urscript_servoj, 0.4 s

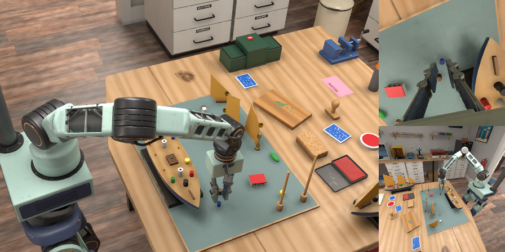R joints -112 -55 -125 106 -58 53 115, 457 -217 66, 0 0 -100, -99 15 1, 23. Torso joints 441. Base. Camera -90 -999 1254, 35 64 -69, 89 -46 3
servoj([-1.9622, -0.9658, -2.1738, 1.8556, -1.0142, 0.9207, 2.0097])
rq_move(213)
set_torso([0.441])
set_base([0.000, 0.000, 0.0000])

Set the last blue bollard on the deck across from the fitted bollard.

servoj([-1.9635, -0.9654, -2.1803, 1.8650, -1.0254, 0.9064, 2.0203])
